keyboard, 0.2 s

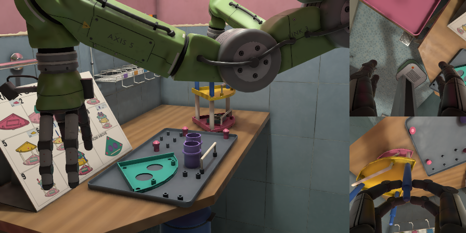R 114 191 1231, -17 96 23, -77 2 -64, 15, tips 18 -16 131, 18 15 131, -18 11 130, -18 -11 130. L -182 213 517, 0 100 0, -10 0 99, 126, tips 18 74 147, 18 -74 147, -18 -74 147, -18 74 147. Base. Camera 409, -1 27 96, 100 4 0

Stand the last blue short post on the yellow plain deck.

R> f5 x15
